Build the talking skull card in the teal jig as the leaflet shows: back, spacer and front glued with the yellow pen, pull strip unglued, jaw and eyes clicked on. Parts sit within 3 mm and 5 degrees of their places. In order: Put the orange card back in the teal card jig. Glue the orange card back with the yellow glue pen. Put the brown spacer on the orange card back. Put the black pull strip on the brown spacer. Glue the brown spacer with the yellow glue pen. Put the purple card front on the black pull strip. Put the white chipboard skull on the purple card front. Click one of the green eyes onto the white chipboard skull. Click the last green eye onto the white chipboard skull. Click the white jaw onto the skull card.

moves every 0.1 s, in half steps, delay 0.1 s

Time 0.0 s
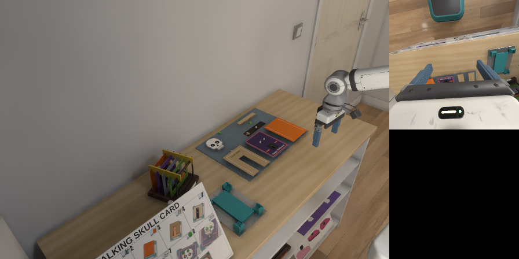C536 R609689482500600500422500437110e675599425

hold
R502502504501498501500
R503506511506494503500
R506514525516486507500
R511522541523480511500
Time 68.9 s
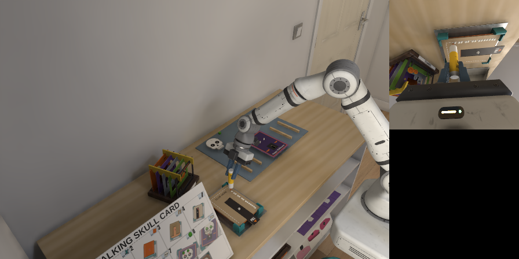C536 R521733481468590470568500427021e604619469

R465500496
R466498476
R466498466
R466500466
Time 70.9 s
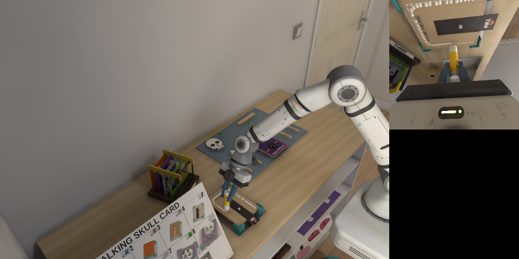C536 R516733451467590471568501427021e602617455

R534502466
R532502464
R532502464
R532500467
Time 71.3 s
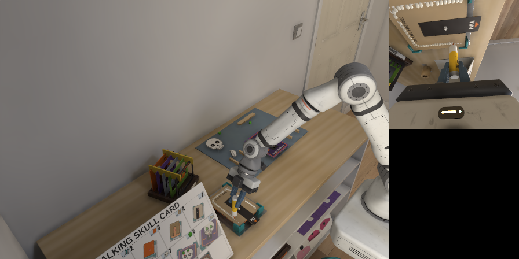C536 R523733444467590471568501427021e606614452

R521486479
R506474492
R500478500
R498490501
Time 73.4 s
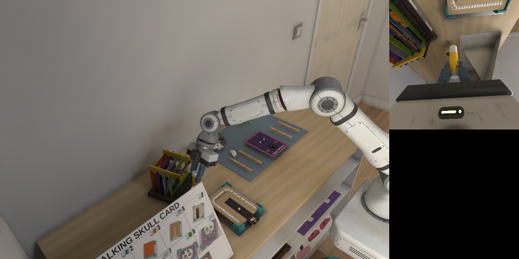C536 R484712458469590470569499427021e589630458

R417528450
R437540446
R459548456
R476550473
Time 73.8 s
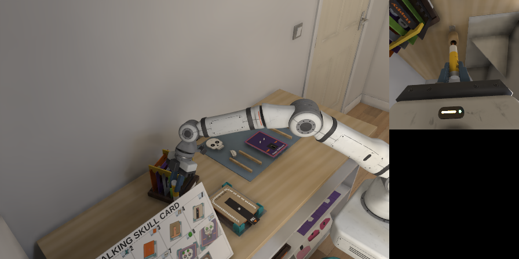C536 R466718449469590470569500427021e575646455

R490546488
R496538495
R500528500
R500520500
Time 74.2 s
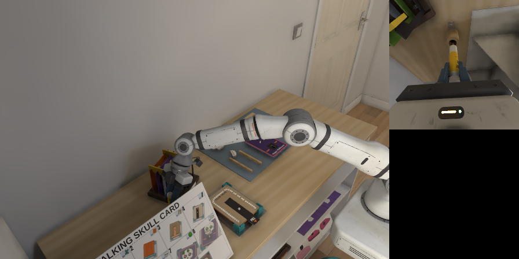C536 R463728446468590470568500427021e572653453

R501510502
hold
hold
R502500499
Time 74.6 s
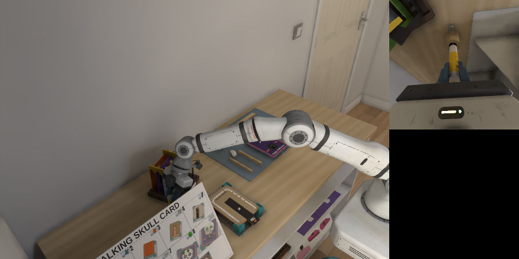C536 R463730446468590470568500427021e571653454

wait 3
R500504503
R500510503
R500520500
R500528500
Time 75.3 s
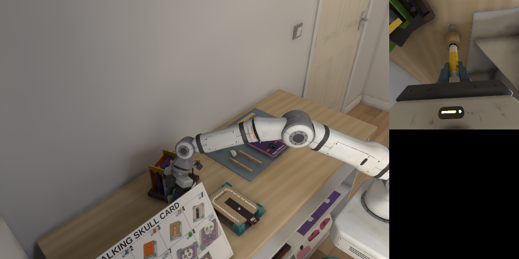C536 R463731446468590470568500427021e571654454

R500530500
R500524500
R500514500
hold
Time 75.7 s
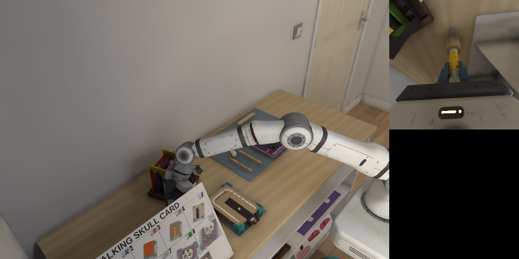C536 R463737446468590470568500427021e570656454

hold
hold
R502498499501500502520
hold
hold
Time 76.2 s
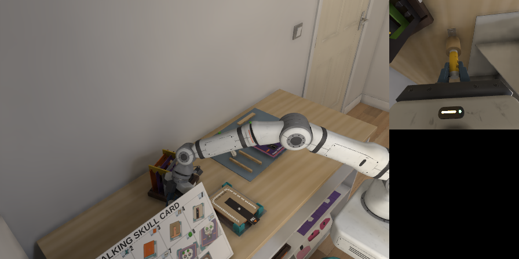C536 R463738446468590470568500427021e570656454

hold
hold
hold
hold
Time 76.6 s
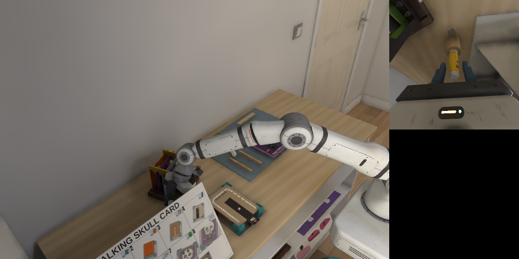C536 R463738446467590470568501427041e570656454

hold
R500482500
R500462500
R500446500
R503440503
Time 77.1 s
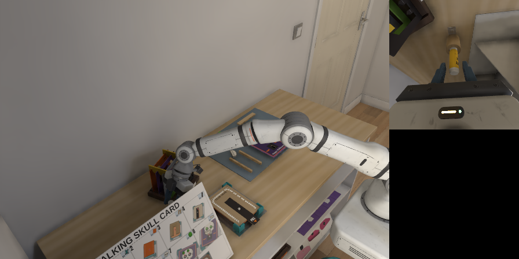C536 R463734446467590470568501427041e571655453

R517432520500506497500
R534426539502514496513
R551432559503520495500
R560444570505526493500
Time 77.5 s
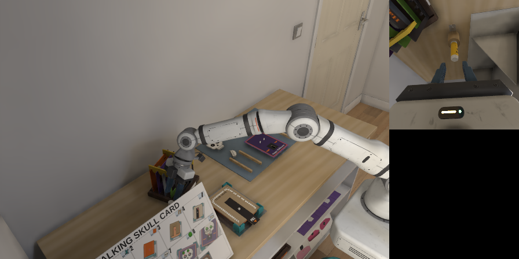C536 R466721450467590472565500424041e576646455

R567458577503528492500
R571464582503528492500
R573474585503530492500
R573484585502530490500
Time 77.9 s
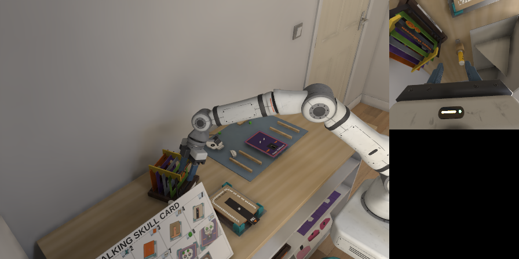C536 R480711466467593481549500413054e587632459

R573496585502530490500
R575504586502530490500
R576512585501530489500
R575518583499530490500
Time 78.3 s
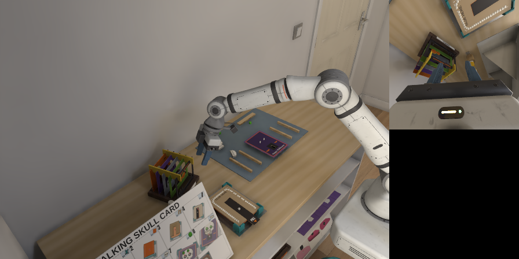C536 R495709484470595490528498404054e597623463

R572526583499530490500
R573532582499530490500
R572534580499530490500
R572534580498532489500
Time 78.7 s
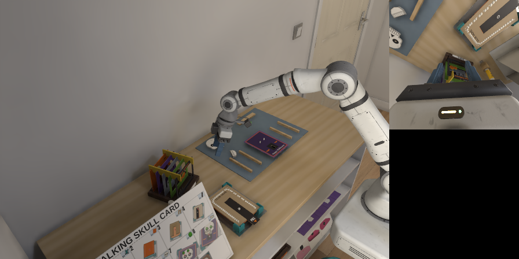C536 R511714501475597495506496400054e603620469

R572536580496532490500
R572536580498530491500
R572534580499530490500
R574534579499530490500
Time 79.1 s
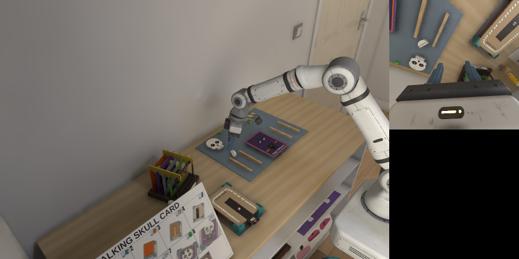C536 R526722518480598498483495402054e607620477

R572534580499530490500
R572534580499530490500
R574534579499530490500
R574536579499530490500
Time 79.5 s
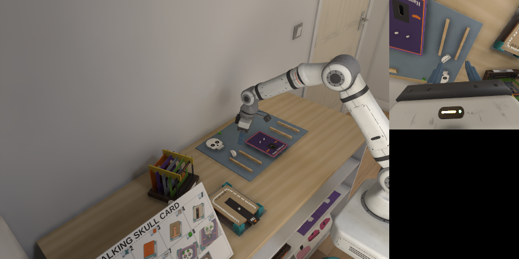C536 R541729535487599500462495408054e610622485

R572534578498530491500
R569534577498528491500
R567534574498526491500
R562536565498524491500
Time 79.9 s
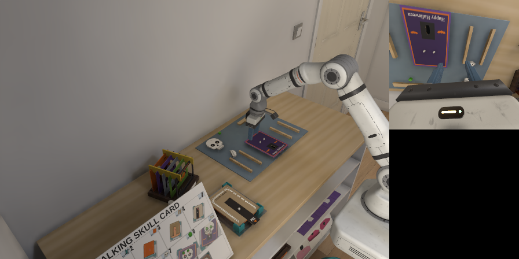C536 R557736552494600501443497418054e613626495

R550536555499520493500
R538534541500516494500
R522530526502510496500
R510524512
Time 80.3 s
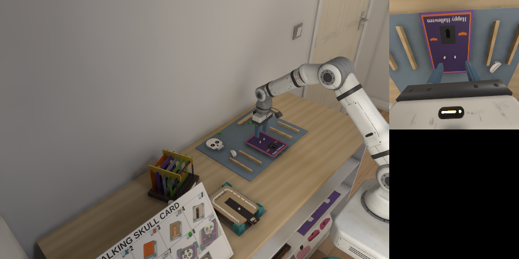C536 R567744564499600500431499428054e615632503

R505514503
R503504500
hold
hold
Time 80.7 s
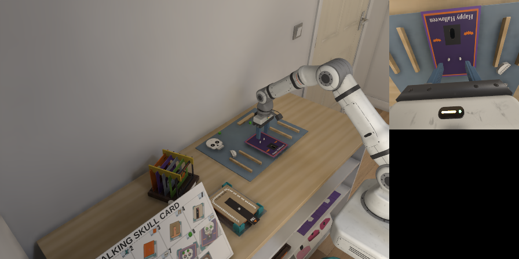C536 R569748566500600500430500429054e615634505

hold
hold
R502520496500502500500
R503540495
R502542496
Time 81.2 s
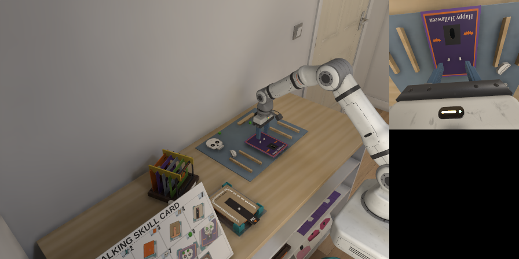C536 R569749565500600501429500429054e614635505

R502530499
R500514500
hold
R500500500
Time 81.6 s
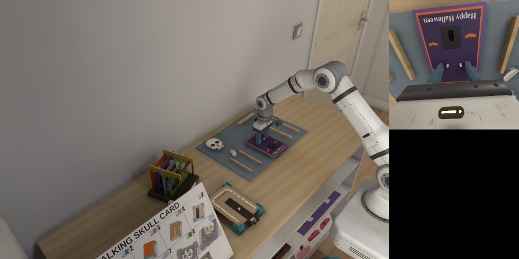C536 R569756565500600500429500430054e613638507

R502500499500500500460
R502500499500500500460
R500500500500500500460
R500498500500500500460
